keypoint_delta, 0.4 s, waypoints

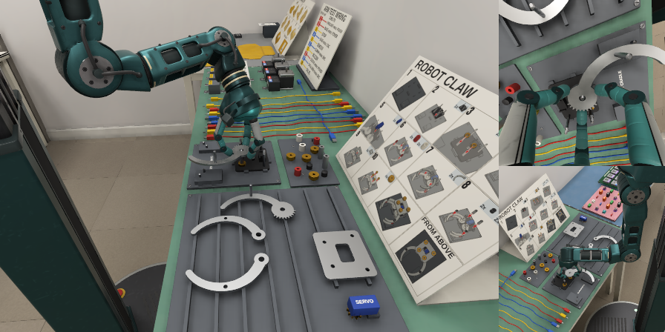R -26 391 619, -1 100 -2, -70 1 72, 44, tips 0 -30 152, 27 16 152, -26 15 151. Base. Camera 446, -1 58 81, 100 2 0

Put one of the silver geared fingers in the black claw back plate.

R499507500491500510512500489t500508498i490494497m510495497 B500500500
